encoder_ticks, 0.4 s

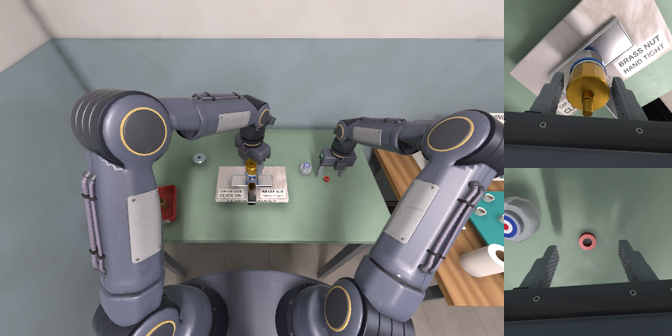R joints 16 42 9 86 -32 53 10, 527 -303 41, 0 0 -100, 0 -100 0, 73. L joints -32 44 -4 84 -17 63 -7, 482 -2 143, 0 0 -100, -71 -71 0, 57. Torso joints 505. Base. Head 0 52. Camera 48 -1 691, 61 0 -79, 0 -100 0
2231,2524,2148,3026,1679,2656,2165,73,1683,2547,1999,3001,1859,2767,1963,57,505,0,0,2048,2047,2640

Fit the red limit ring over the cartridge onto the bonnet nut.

2231,2525,2148,3026,1679,2656,2164,73,1597,2559,1863,3000,1964,2755,2475,57,504,0,0,2048,2046,2639
